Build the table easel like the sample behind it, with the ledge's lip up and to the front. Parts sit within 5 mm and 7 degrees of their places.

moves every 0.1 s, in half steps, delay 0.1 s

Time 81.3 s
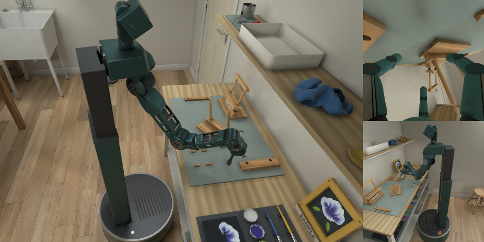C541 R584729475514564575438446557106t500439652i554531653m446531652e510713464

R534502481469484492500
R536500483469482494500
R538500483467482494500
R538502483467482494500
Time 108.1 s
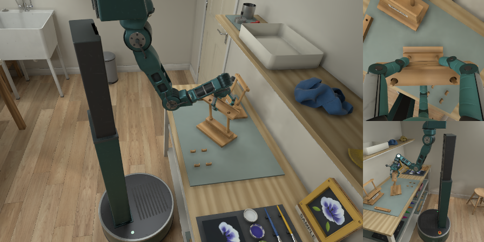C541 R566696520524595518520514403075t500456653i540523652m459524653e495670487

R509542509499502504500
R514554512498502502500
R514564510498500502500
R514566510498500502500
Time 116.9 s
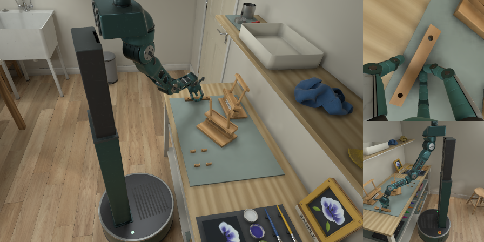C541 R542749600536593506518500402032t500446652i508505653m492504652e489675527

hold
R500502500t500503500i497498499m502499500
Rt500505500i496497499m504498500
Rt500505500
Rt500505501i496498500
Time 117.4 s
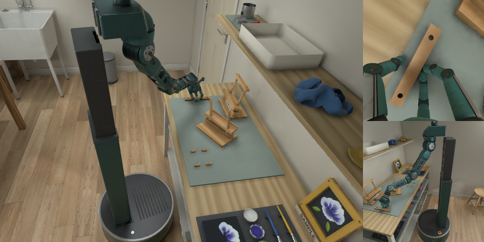C541 R541749600536593506518500402028t500449652i507504653m493504653e489675527

Rt500505500
Rt500505500
Rt500505500
Rt500505500
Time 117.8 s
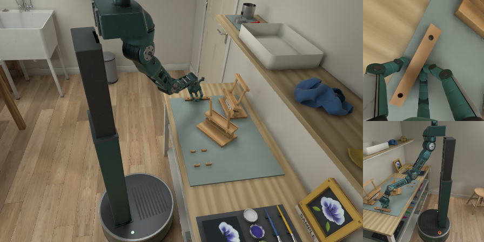C541 R541749600535593506518500402024t500455652i507504654m494504653e489675527

Rt500505500
Rt500505500
Rt500505500
Rt500505500
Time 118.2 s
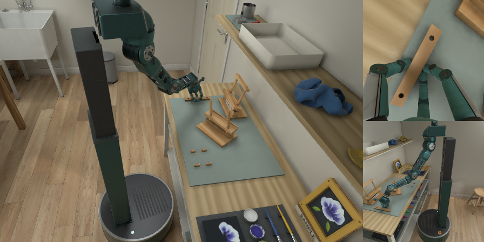C541 R541749600536593506518500402020t500460653i507504654m494504653e489675527

Rt500506499i489494494m509495495
Rt500516495i476486483m522487484
R500498500t500526490i466481470m532482472
R500488500t500528489i465480467m534481469
R500472500t500522492i470482474m529483476
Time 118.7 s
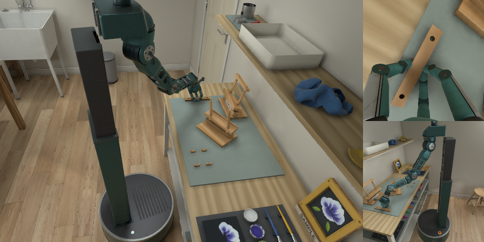C541 R541749600535593506518500402015t500464652i505503654m495503653e489675526

R500462500t500519494i472484478m526485480
R500460500
R500466500t500522492i469482474m529483476
R500482500t500525491i467481471m532482473
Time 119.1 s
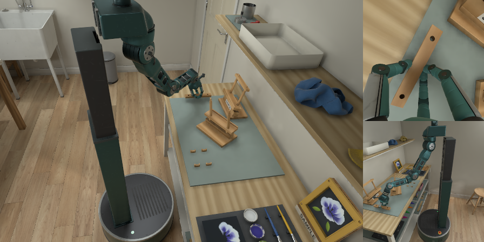C541 R541742600535593507518500402015t500464652i505503654m495503653e487677525

Rt500527489i464479467m534480469
hold
R500498500
hold
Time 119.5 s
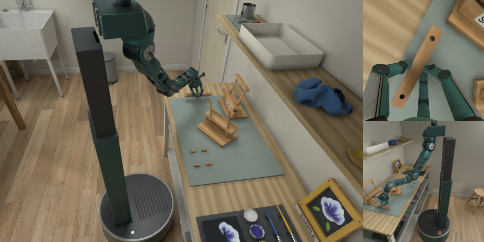C541 R541740600535593506518500402015t500465652i505503654m495503653e487677524

hold
R500500500
hold
R503490494500502500500
R505474479502506500500
R506458467502512500500
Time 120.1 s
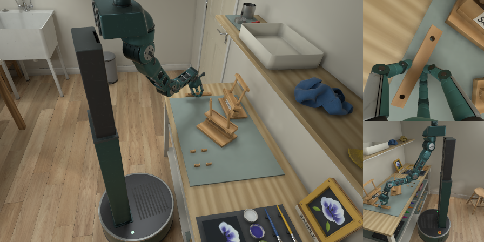C541 R542739599536593506517500401015t500465652i505503654m495503653e487677524

R504448459502514500500
R507438451502516498500
R510430440504520497500
R513422434504524497500
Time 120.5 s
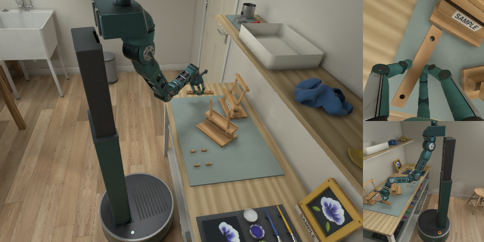C541 R543730592536593505509502400015t500465652i505503654m495503653e484682517

R515420429504526499500
R514422425504528499500
R513426421502528498500
R515430417502528498500
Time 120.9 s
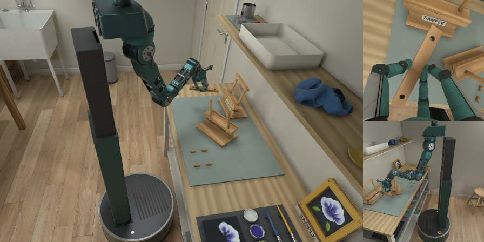C541 R546711575538592501489506401015t500465652i505503654m495503653e482685511

R517434415504530497500
R518438411504532497500
R518444407504534497500
R517452403504534499500
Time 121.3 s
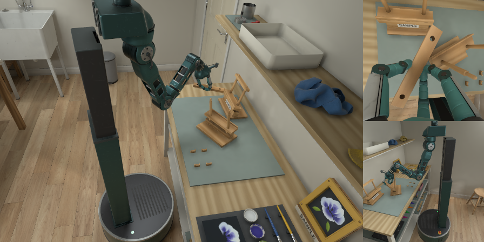C541 R549698559540592497470509405015t500465652i505503654m495503653e483686506

R519460401506536499500
R520468398506536497500
R520478396504536497500
R519490401504536497500
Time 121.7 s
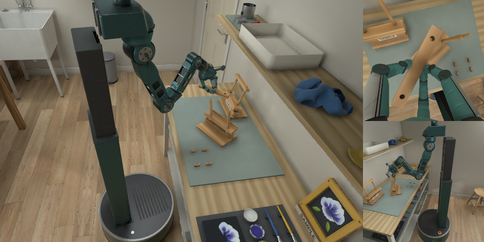C541 R553687534539592490444515418015t500465652i505503654m495503653e485687501

R518504411504532497500
R515514435502524498500
R509522464500514498500
R506520487500506498500t500524491i467481470m532482472
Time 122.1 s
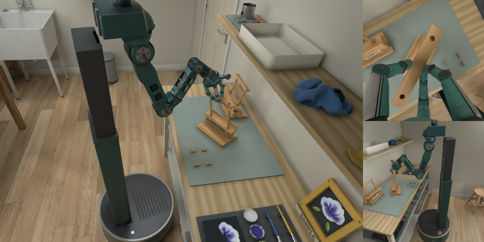C541 R557687515537592484427518434015t500465652i505503654m495503653e484688495

R504510497t500519494i472484478m526485480
hold
R500500500
hold
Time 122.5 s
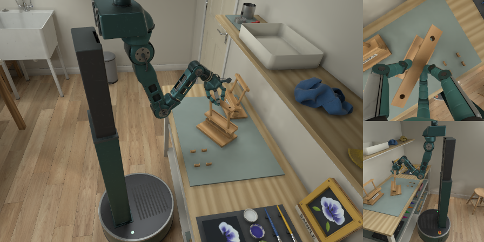C541 R557690513537591483425519436015t500464652i505503654m495503653e482689494

hold
R500500498
R498502498500500502500
R498504500
R502506502
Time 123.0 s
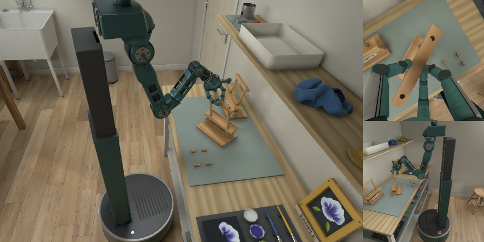C541 R557690513537592483425518436015t500464652i505503654m495503653e481689494

R502508502
R500508502
R500508502
R500508500
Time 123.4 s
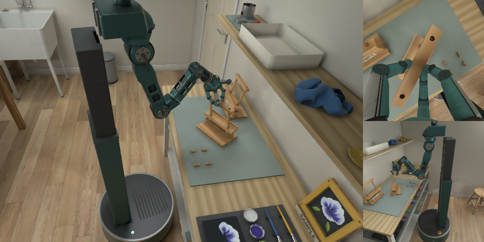C541 R557692513536592483425518436015t500464652i505503654m495503653e481689493

hold
R500502500
hold
hold
hold
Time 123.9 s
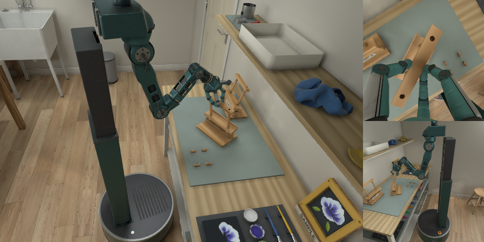C541 R558693513537592483425518436015t500464652i505503654m495503653e480689493

R500508500
R502518502
R502520502
R502518502
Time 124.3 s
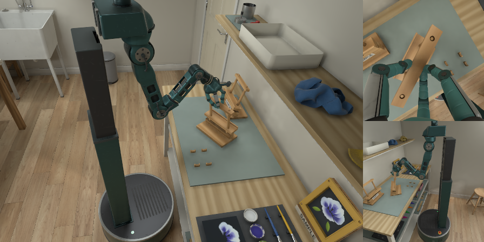C541 R558696514536592483425518436015t500464652i505503654m495503653e479690493

R500510502
hold
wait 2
Rt500480500
Rt500478500
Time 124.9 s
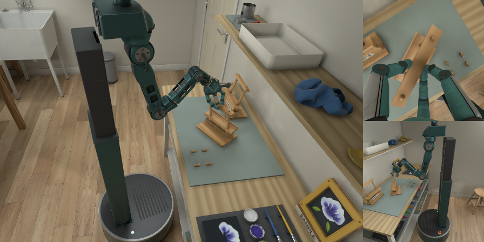C541 R558697514537592483425518436015t500464652i505503654m495503653e477690492

Rt500476500
Rt500487499
Rt500501500
Rt500507501
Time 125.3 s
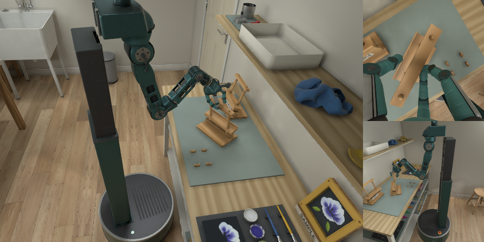C541 R558697514537592483425518436031t500440652i505503654m495503653e477690492

hold
hold
Rt500502500
hold
hold
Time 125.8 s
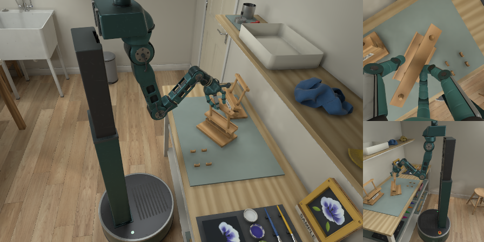C541 R558697514537592483425518436026t500448653i505503654m495503653e477690492

hold
R500500498
R498500498
R497502496
R495500497
R495498497
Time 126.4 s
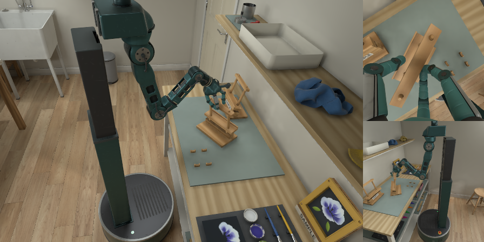C541 R558698513537592483425518436026t500448653i505503654m495503653e477690492

R495492497
R495484497
R495476497
R495474495
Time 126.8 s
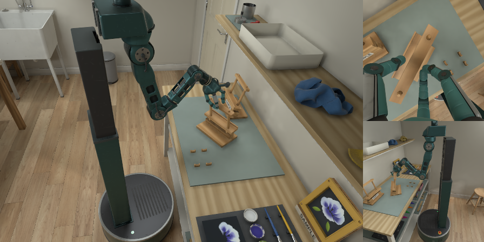C541 R556695513537592483425518436026t500448653i505503654m495503653e477690492

R495476497
R498482498
R498490498
hold
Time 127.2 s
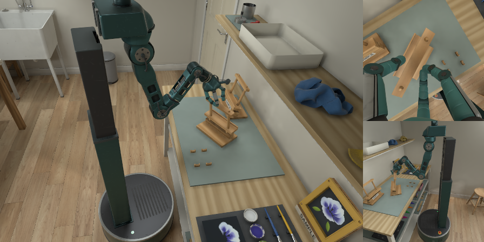C541 R556690512537592483425518436026t500448653i505503654m495503653e480689493

hold
hold
R500492500t500519500i503502495m495503496
R500484500t500513500i530518499m475514499
R500482502t500504500m468518500
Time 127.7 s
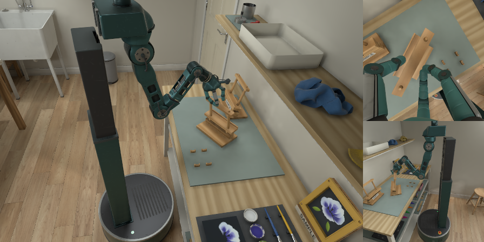C541 R555690512537592483425518436024t500451653i505503654m494503653e481689493

R502484502t500489499i535520501m465520502
Rt500484500i526515500m472516501
Rt500482500i522512500m478513500
Rt500486500i515509499m485509499
